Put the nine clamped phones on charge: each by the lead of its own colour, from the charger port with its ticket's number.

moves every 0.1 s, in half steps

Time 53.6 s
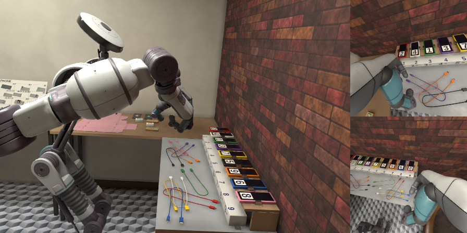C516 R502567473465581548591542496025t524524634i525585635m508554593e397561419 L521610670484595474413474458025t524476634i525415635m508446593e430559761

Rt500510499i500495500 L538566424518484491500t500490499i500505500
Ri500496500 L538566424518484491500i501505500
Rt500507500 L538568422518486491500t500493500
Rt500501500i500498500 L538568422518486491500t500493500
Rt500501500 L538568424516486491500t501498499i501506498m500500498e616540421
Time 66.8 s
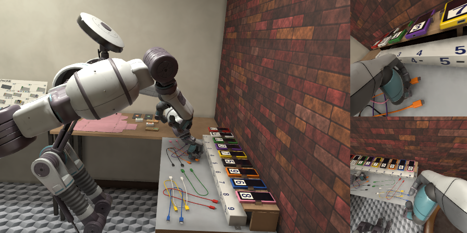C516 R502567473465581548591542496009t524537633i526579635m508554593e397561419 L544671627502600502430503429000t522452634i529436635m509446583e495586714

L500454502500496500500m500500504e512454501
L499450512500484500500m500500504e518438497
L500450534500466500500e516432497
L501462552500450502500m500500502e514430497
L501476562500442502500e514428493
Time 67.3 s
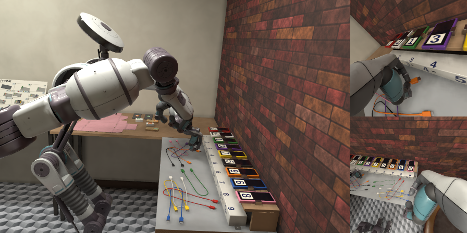C516 R502567473465581548591542496009t524537633i526579635m508554593e397561419 L544659634503600502448503415000t522452634i529436635m509445587e498571714

L502490564500440502500e513428489
L501492560500440502500m500500501e511436487
L499492556500440504500e509444487
L497494554502440504500e504462496
L497496552502438502500e498484502
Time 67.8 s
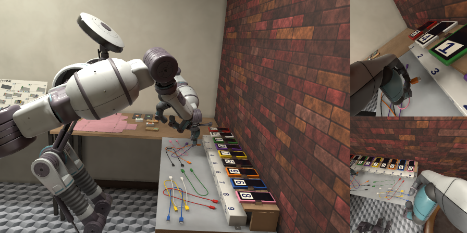C516 R502567473465581548591542496009t524537633i526579635m508554593e397561419 L544657649501600502495502400000t522452634i529436635m509446589e500555713

L497498550500438502500e496480504
L495500548500440502500e493486510
L491498547500440502500e487502519
L489498547500440502500
L491500547500442502500
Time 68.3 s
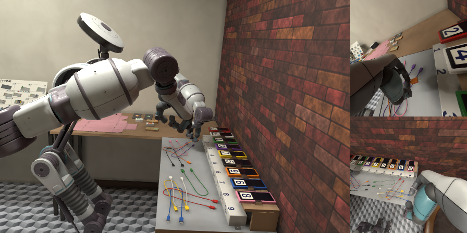C516 R502567473465581548591542496009t524537633i526579635m508554593e397561419 L541656663499600502555502416000t522452634i529436635m509446589e497554717

L489502547500442502500
L486502545500440502500
L484502545500440500500
L482504545500442500500e466508538
L481504547500442502500e464504538
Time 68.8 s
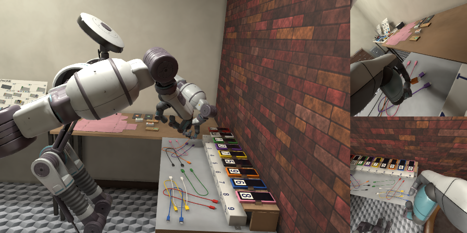C516 R502567473465581548591542496009t524537633i526579635m508554593e397561419 L537656675498600502591503458000t522452634i529436635m509446589e489558727

L481504547500442502500
L483504549500442500500
L481506553498442500500
L477506557498440500500
L475508559500440500500
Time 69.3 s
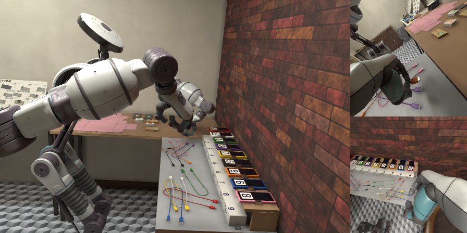C516 R502567473465581548591542496009t524537633i526579635m508554593e397561419 L532658689497600500599503513000t522452634i529436635m509446589e475561739

L477514559500446500500
L479522557498454500500
L483526547498466500500
L488530531500480500500
L493532518500490500500
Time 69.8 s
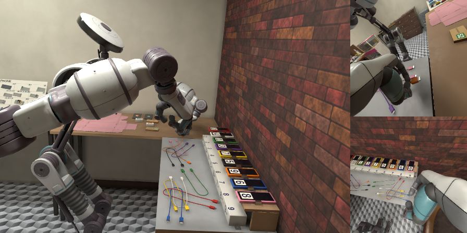C516 R502567473465581548591542496009t524537633i526579635m508554593e397561419 L526664702496600499587504549000t522452634i529436635m509446589e462564748

L497532510
L498534504
L500532502
L500524502
L500512500
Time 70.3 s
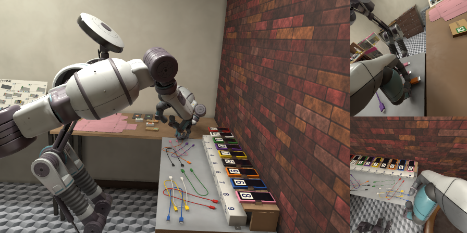C516 R502567473465581548591542496009t524537633i526579635m508554593e397561419 L526672704496600499586504550000t522452634i529436635m509446589e463568747

hold
hold
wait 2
Lt502496498i500502499
Lt502500498i499497499m500500502
Lt502505499i499491500m500500503
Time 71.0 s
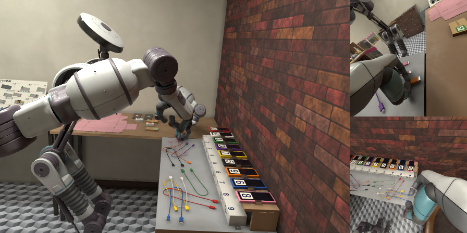C516 R502567473465581548591542496009t524537633i526579635m508554593e397561419 L526672704497600499587504550000t522452634i528435635m509446589e463568747

Lt502507500i498489500m500500504
hold
Lt500503500i499495500
hold
Li500500501
